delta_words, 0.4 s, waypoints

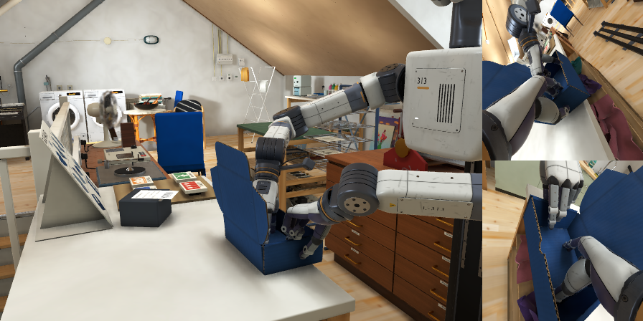R 52 399 931, -2 100 -3, -29 -3 -96, 96, tips 15 -11 122, 24 106 124, 6 106 125, -10 40 67, -21 39 59. L 117 377 805, -30 95 8, 35 19 -92, 27, tips 17 -41 123, 20 -97 125, 5 -69 122, -10 -40 67, -21 -39 59. Base. Camera 1264, -1 22 98, 100 3 0

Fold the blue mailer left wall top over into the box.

R right 1 down 13 away 1 tipaway 1 tipright 1t499503501i500500500m501499502r500500501l500500498 L left 1 down 8 tipnear 12 ccw 3 tipleft 5 close 15t496504502i500500500m500514494r501500499l501501501
